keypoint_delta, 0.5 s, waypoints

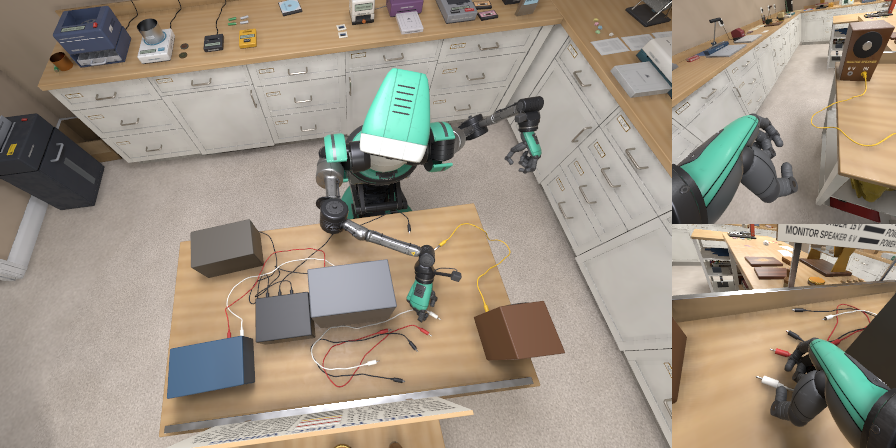R 268 1083 169, 40 88 -26, -57 2 -82, 14, tips 17 27 106, 17 67 108, 6 44 74, -10 40 67, -21 40 59. L 617 964 667, -36 88 -31, -65 0 76, 15, tips 17 -26 106, 17 -68 108, 6 -43 74, -10 -40 66, -21 -39 60. Base. Camera 1110, -5 90 43, 100 5 0

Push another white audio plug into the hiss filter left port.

R510519492502499503497499496t499500500i500501500m500500500r500500500l500500500 L500500500497500503503500496t499500500i500500500m500500500r500500500l500500500 B500500500
